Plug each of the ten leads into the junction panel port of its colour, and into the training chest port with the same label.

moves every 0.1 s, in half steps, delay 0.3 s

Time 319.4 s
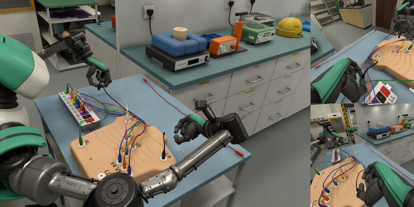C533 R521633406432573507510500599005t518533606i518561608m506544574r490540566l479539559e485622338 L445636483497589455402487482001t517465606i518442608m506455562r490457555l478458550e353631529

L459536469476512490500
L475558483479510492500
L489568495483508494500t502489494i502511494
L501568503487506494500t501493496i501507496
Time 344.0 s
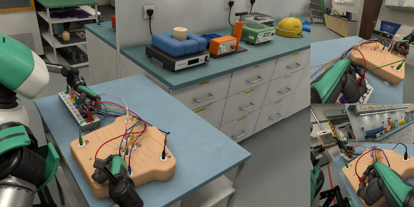C533 R462653386428559537539490591001t518535607i518558608m507545562r490543556l478542551e426654297 L437658464499567426400500501001t517465607i518443609m507455562r490456556l478458551e333630526

R505500498497498492500t500510494i502490494 L500504500t501491495i502508495
R505500498497500492500t500512494i502489494 L500504500t501489494i502510494
R505500498495500491500t500510495i502490495 L500506500t501488493i501511493
R505502498495500491500t499512494i502489494 Lt502487493i502512493
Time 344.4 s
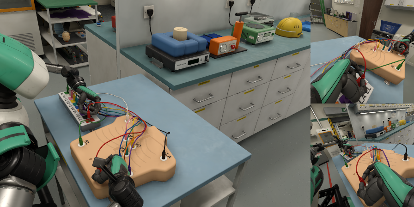C533 R463653386430562536538490592001t518535607i519557608m507545562r490543556l478542551e427654297 L437658464499567426400500501001t518465607i519443609m507455562r490456556l478458551e333630526

R505502498495500491500t500513492i503488493e505504503 L500506500t502486492i503513492
R503502499495498491500t500514492 Le500494500
R503500499
Ri496491494 Lt502486492i502513492
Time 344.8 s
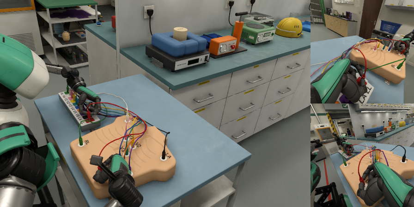C533 R464653386434567534538491592001t518535607i519557608m507545562r490543556l478542551e427653296 L437659464499567426400500501000t518464606i523443609m507454562r490456556l478458551e333630526

hold
Rt503511495i495492495
Rt504511495i498489493
Rt505511494i500487492
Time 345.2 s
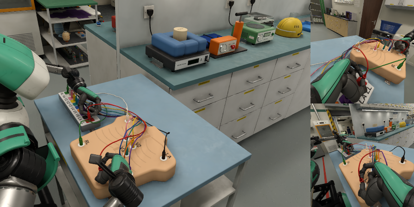C533 R464653385436570532537491592000t515537605i523557608m507545562r490543556l478542551e428654297 L437659464499567426400500501001t517464607i518443608m507454562r490456556l478458551e333629526

Rt504510495i502489493
Rt503507497i501492495
Rt502505498i499494496
Ri499494497
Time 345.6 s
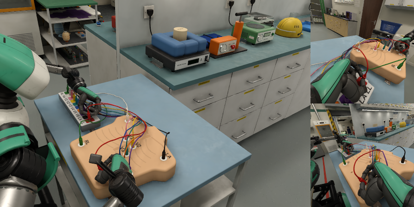C533 R464654385436570532537491592000t517537606i520557608m507545562r490543556l478542551e428654297 L437659464499567426400500501001t517464607i519443608m507454562r490456556l478458551e333629526

Ri500494497
hold
hold
L499502497
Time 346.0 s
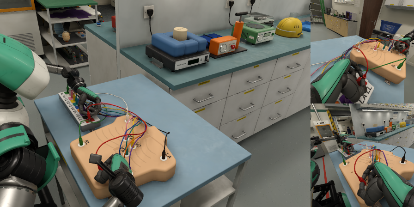C533 R464653386436570532537491592000t517536606i519557608m507545562r490543556l478542551e428654297 L437659464499567426400500501001t517464607i519443608m507454562r490456556l478458551e333629526

L499504497
R500498500 L499506497
R500496500 L499508497
R499496502 L499508497
L499508497
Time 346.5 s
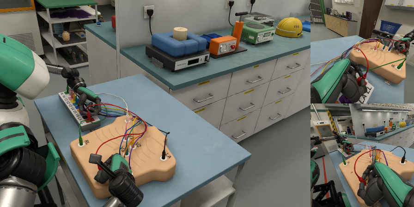C533 R464653386436570532537491592000t517536606i519557608m507545562r490543556l478542551e428654297 L437659464499567426400500501001t517464607i519443608m507454562r490456556l478458551e333629526

R500498500 Lt501490495i501508496
L498504499
Lt500500502i499501502m499502512r500503510l501503509
Lt500498502i498502502
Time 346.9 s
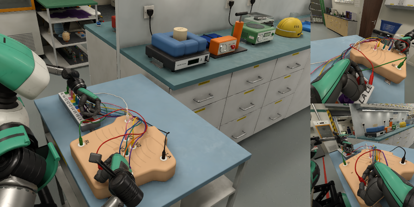C533 R464653386436570532537491592001t518536606i519557608m507545562r490543556l478542551e428653297 L437661464499567426400500501000t518459604i520448605m507454562r490456556l478458551e333630526

Lt500497501i498503501r500502508
Lt500495500i500504499
Lt500494499
Lt501497498i501503498m500500502
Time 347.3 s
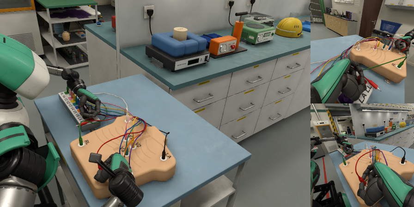C533 R464653386436570532537491592001t518536606i519557608m507545562r490543556l478542551e428653297 L437661464499567426400500501000t518460607i520448608m506457571r490459563l479461558e333630526

Lt501492494i501508494m501500500r500500498l500500498
Lt502487491i502513491m500500497r500500497l501500497
Lt503485490i503514490m500500497r500500497
Lm500500497r500500497l501499497
Li503514490m500500497r500500497
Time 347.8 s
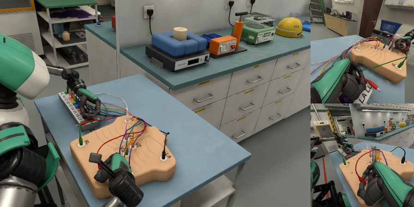C533 R464653386436570532537491592001t518536606i519557608m507545562r490543556l478542551e428653297 L437661464499567426400500501000t517458607i520449608m507456572r490460565l478461559e333630526

Lm500500497r500500497l500500498
Lm500500497r500500497l500500498
Lm500500497l500500498
Lm500500497r500499497l500499498
Lm500499498l500499498
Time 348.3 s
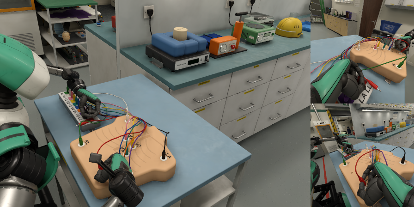C533 R464653386436570532537491592001t518536606i519557608m507545562r490543556l478542551e428653297 L437661464499567426400500502000t516458607i519449608m506456567r490460560l479460555e333630526

Ll500499498
Lr499499499
Ll500499499
Lr500498499
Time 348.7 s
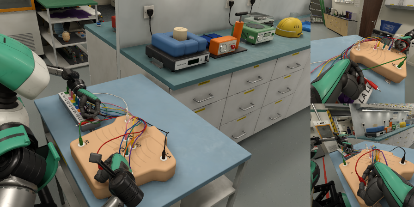C533 R464653386436570532537491592001t518536606i519557608m507545562r490543556l478542551e428653297 L437661464499567426400500501000t516458607i519449608m507456563r490459557l478459552e333630526

hold
hold
hold
hold
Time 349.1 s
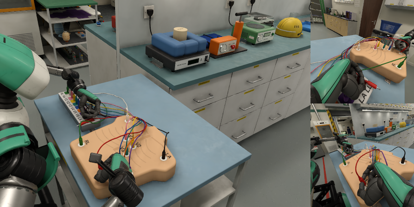C533 R464653386436570532537491592001t518536606i519557608m507545562r490543556l478542551e428653297 L437661464499567426400500501000t516458607i519449608m507455563r490457556l478458551e333630526

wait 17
R497498501500502504500
R496498500501502507500
R496500500500502509500
R495500502500502509500
R495498502500502509500
R495498502502502510500
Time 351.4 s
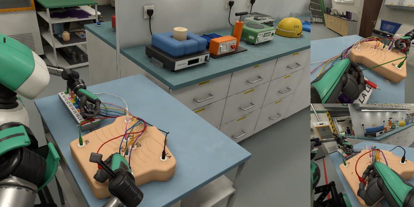C533 R464653386434567533538492592001t518536606i519557608m507545562r490543556l478542551e428653297 L437661464499567426400500501000t516458607i519449608m507455563r490457556l478458551e333630526

R495500502503504508500
R497500501501502507500
R498500499t501505498i501494496
R500502500499500502500
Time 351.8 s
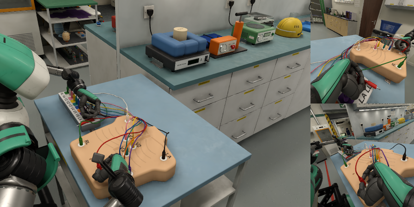C533 R462652386430562535540494591001t518536606i519557608m507545562r490543556l478542551e427653296 L437661464499567426400500501000t516458607i519449608m507455563r490457556l478458551e333630526

R500504500
hold
R500502500
R500502500
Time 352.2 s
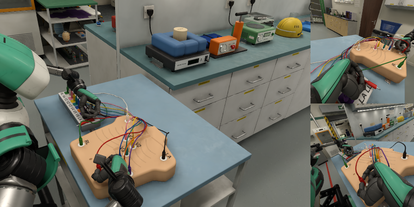C533 R462653386429560536541495591001t518535606i519557607m507545562r490543556l478542551e427653296 L437661464499567426400500501000t516458607i519449608m507455563r490457556l478458551e333630526

R501502498
R501502498499500497500
R501500498498500495500t501506497i501493496
R501500498498500495500t501508497i501492496
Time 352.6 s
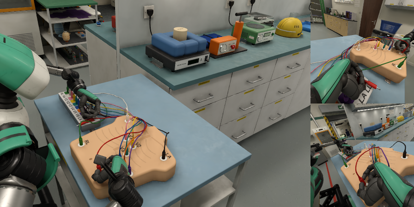C533 R462653386429560536541495591001t518535606i519557607m507545562r490543556l478542551e426653296 L437661464499567426400500501000t516458607i519449608m507455563r490457556l478458551e333630526

R503500499496500494500t501506497i501493496
R504500497495500491500
R504502497495500491500t501508497i502492496
R504502497495500491500t501509496i502491495
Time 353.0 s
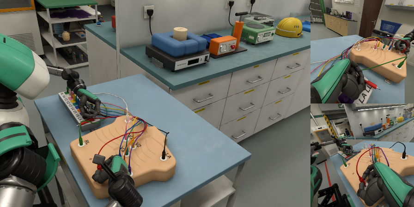C533 R463654386430562535541495591001t518535606i518558607m507545562r490543556l478542551e426653296 L437661464499567426400500501000t516458607i519449608m507455563r490457556l478458551e333630526

R504500497495500491500t500508496i501492495
R504500497496500494500t500509496i501491495
Rt500511495i502489494
Rt500512494i502488493
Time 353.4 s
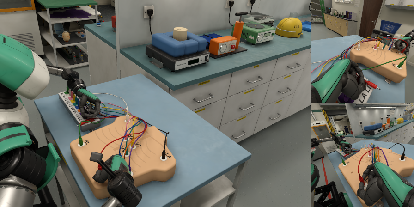C533 R464654386435568533541495591001t519535607i519558608m507545562r490543556l478542551e427652296 L437661464499567426400500501000t516458607i519449608m507455563r490457556l478458551e333630526

Rt501513493i503487492
hold
Rt500513493
hold
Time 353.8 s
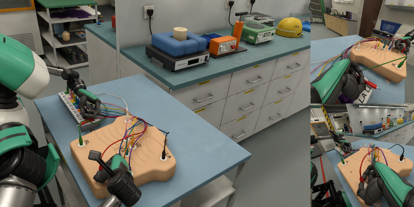C533 R464654385436570532540496591001t519535607i518558607m507545562r490543556l478542551e427652296 L437661464499567426400500501000t516458607i519449608m507455563r490457556l478458551e333630526

hold
hold
hold
hold
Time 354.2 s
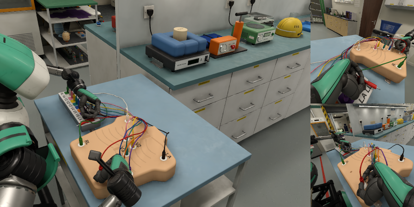C533 R464654385436570532541496591001t519535607i518558607m507545562r490543556l478542551e427652296 L437661464499567426400500501000t516458607i519449608m507455563r490457556l478458551e333630526

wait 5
R498502499
R498504499t501518489i504483489
R500506500t501519488i504482488
R500506500
R501506498
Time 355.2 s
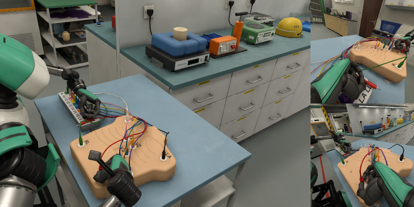C533 R464654385436570532541496591001t519535607i518558607m507545562r490543556l478542551e427652296 L437661464499567426400500501000t516458607i519449608m507455563r490457556l478458551e333630526

R499508497e496508503
R498510499
hold
hold
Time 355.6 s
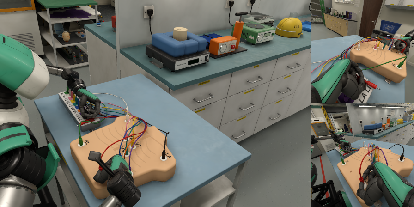C533 R464654385436570532541495591001t519535607i519558607m507545562r490543556l478542551e427653296 L437661464499567426400500501000t516458607i519449608m507455563r490457556l478458551e333630526

R500504500
hold
hold
hold
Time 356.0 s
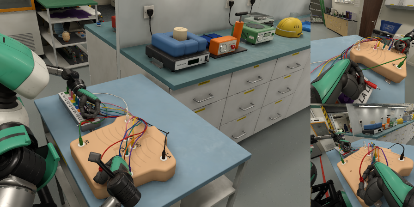C533 R464655385436570532541495591001t519535607i519558607m507545562r490543556l478542551e427653296 L437661464499567426400500501000t516458607i519449608m507455563r490457556l478458551e333630526

hold
hold
hold
hold
hold
hold
hold
hold
Rt500519488
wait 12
Rt499519487
hold
hold
hold
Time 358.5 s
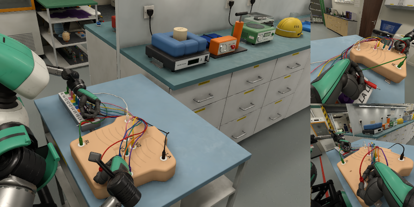C533 R464655386436570532541495591001t519535607i519558607m507545562r490543556l478542551e427653296 L437661464499567426400500501000t516458607i519449608m507455563r490457556l478458551e333630526

hold
hold
hold
hold
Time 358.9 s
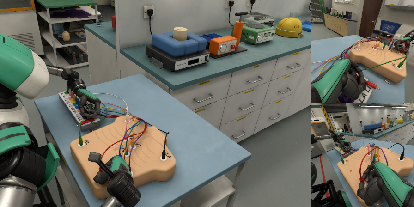C533 R464655385436570532541496591001t519535607i519558607m507545562r490543556l478542551e427653296 L437661464499567426400500501000t516458607i519449608m507455563r490457556l478458551e333630526

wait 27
Rt498519487
hold
hold
hold
hold
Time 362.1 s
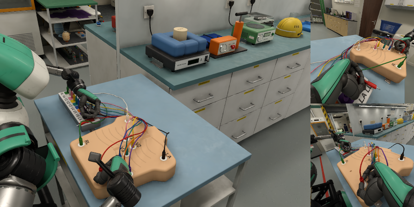C533 R464655385436570532541496591001t518535606i519558607m507545562r490543556l478542551e427653296 L437661464499567426400500501000t516458607i519449608m507455563r490457556l478458551e333630526

hold
hold
hold
hold
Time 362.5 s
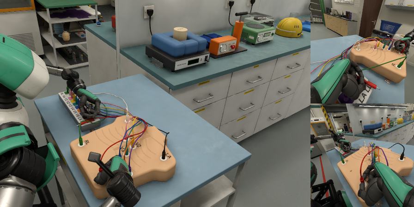C533 R464655385436570532541496591001t516535606i519558608m507545562r490543556l478542551e427653296 L437661464499567426400500501000t516458607i519449608m507455563r490457556l478458551e333630526

hold
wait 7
R500500500
hold
Rt502519489
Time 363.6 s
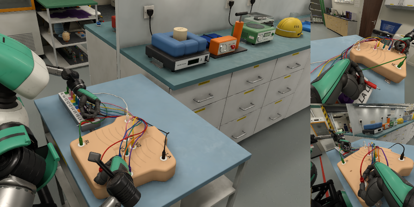C533 R464655385436570532541496591001t516535606i519558608m507545562r490543556l478542551e427653296 L437661464499567426400500501000t516458607i519449608m507455563r490457556l478458551e333630526

hold
hold
R500500500
hold
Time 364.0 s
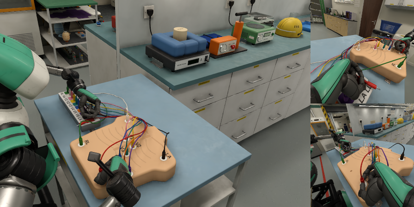C533 R464655385436570532541496591001t515536606i519558608m507545562r490543556l478542551e427653296 L437661464499567426400500501000t516458607i519449608m507455563r490457556l478458551e333630526

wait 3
R500500500
hold
hold
Rt503514492i503485491
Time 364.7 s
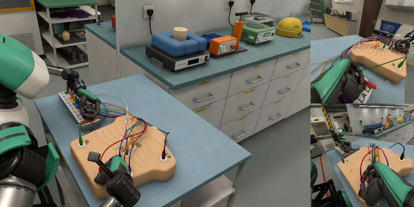C533 R464655385436570532541496591001t515536606i519558608m507545562r490543556l478542551e427653296 L437661464499567426400500501000t516458607i519449608m507455563r490457556l478458551e333630526

Rt501505498i501495498
Rt500499500i500501500
hold
Rt500498500i500502500
Rt500498500
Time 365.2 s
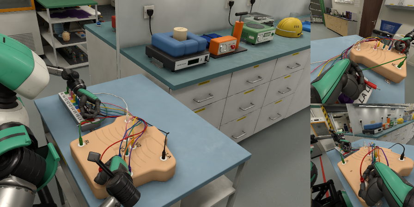C533 R464655385436570532541496591001t515536606i518558608m507545562r490543556l478542551e427653296 L437661464499567426400500501000t516458607i519449608m507455563r490457556l478458551e333630526

R501494498498500499500
R512472494495504497500t500500501
R520454490490506497500t500501500
R515466492492504498500t501500500i500501500m500499503r500499502l500499501
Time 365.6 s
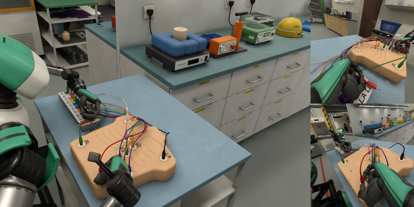C533 R464655385437571531541496591004t514533606i519560609m507545562r490543556l478542551e427653296 L437661464499567426400500501000t516458607i519449608m507455563r490457556l478458551e333630526

Rt502500500m500499506r500496504l501497503
R500498500r500499505l501498505
Rt502502500i500496499m500499509r500499508l501499507
Rt502502499i500497498
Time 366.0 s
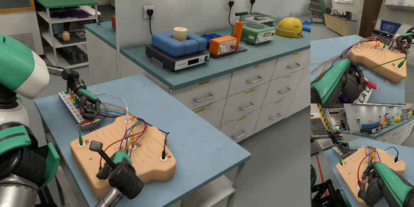C533 R467648384439573530543500590004t515534606i519561608m507544564r490542557l478541552e431650296 L437661464499567426400500501000t516458607i519449608m507455563r490457556l478458551e333630526

Rt502508496i501492495m500500502r500500502l500500501
Rt500501500i500499500m500501501r500500501l500500501
Rt501504498i501495498m500500499r500500499l501500500
Rt499497502i499502502m500500502r500500501l500500501
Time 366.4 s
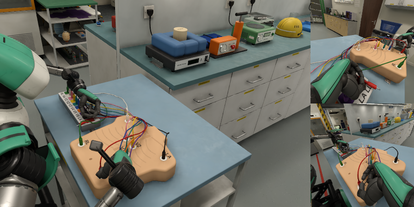C533 R467648384438573530543500590000t518535606i519558607m507543573r490540565l479539559e431650296 L437661464499567426400500501000t516458607i519449608m507455563r490457556l478458551e333630526

Rt500501500i500498500m500500501
Rt500507497i501493497m500500498r500500498l500501498
Rt500499501i500502501m499500500r500500501l501500501
hold
Rm500500502
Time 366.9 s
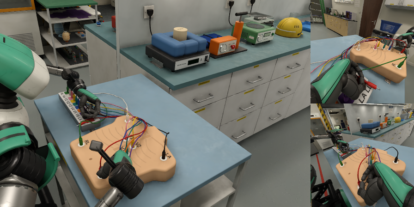C533 R467648384438573530543500590000t518539605i519554606m507543574r490541565l478539559e431650296 L437661464499567426400500501000t516458607i519449608m507455563r490457556l478458551e333630526

hold
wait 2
R499500497
hold
hold
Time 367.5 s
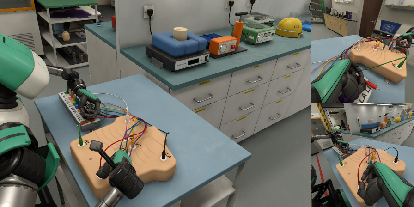C533 R467648384438573530543500590000t518537606i519557607m506543574r490541566l479539560e431650296 L437661464499567426400500501000t516458607i519449608m507455563r490457556l478458551e333630526

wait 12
R488500506 L499484502t503487491i503512491
R479502512 L498468504t502495495i501504495m500500502r500502504l501501503
R484510510 L499460502t501506500i499494499m500501507r500504505l501503505
R494518504e494510504 L500456500t501510500i499490500m500501509r500502508l501502507
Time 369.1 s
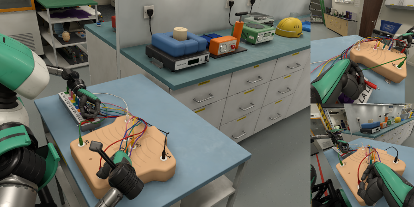C533 R467648383438573530543500590000t518537606i519557607m506543574r490541566l479539560e431650296 L437661464499567426400500501000t516458607i519449608m507455563r490457556l478458551e333630526

R500522500 L499458497
R501524498 L500466496m500501504l500500504
R501526498t499502499i499502502 L500480496m500500502r500500502
R501528498t500507497i500498502m500500498r500500498l500500498
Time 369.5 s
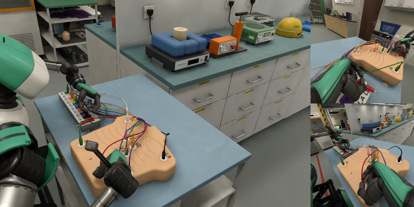C533 R464650385438573530543500590000t518537606i519557607m506543574r490541566l479539560e429651296 L437654464499567426400500501000t517463606i519443607m507456570r490460562l479461556e333628526

Rt500514493i500493500m500500497r500500497l500500497
R500524496t501521488i502487497m500500497r500500497
Rt501528480i503481492m500500497r500500497l501500497
Rt500526481m500500497r500500497
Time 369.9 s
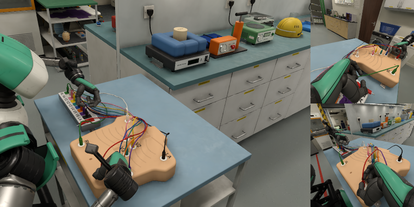C533 R464652386439573530543499590000t520535606i520555602m506543573r490541565l479539559e428651296 L436649464499567426400500501005t518468606i518438608m507456574r490460566l479461560e333627526

Rt500524483i503483494m500500497r500500497l501501498
Rt499522484i502484495m500500497r500500497l500501498
Rt499521486i502486496m500500497l500500498 L505498498
Rt499519487i502487497m500500497r500501497l500500498 L506498496
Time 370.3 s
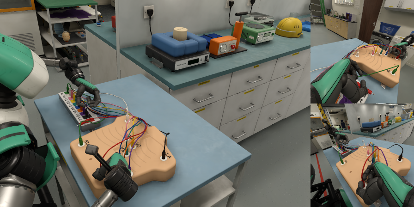C533 R464653386439573530543499590000t522537606i520555602m507543570r490541562l479539556e428652296 L437649464499567426400500501006t517468607i518438608m507456574r490460566l479461560e333627526

Rt498518488i501488498m500500497l500501498
hold
Rt498517489i501489498m500501498r499501498l500501499 L504498497
Rl500501499
